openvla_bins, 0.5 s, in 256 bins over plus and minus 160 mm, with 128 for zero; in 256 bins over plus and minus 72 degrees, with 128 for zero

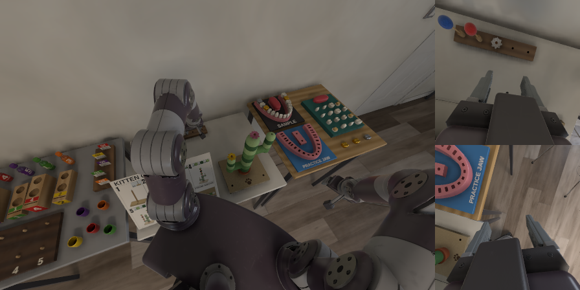R 492 183 680, 31 24 92, 71 58 -39, 78. L -138 -87 911, -15 22 96, 92 -33 22, 63. Base. Head 25 57. Camera 888, 0 -55 -84

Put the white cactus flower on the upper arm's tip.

128 128 128 128 128 128 213 75 119 203 128 115 107 170 128 128 128 128 128
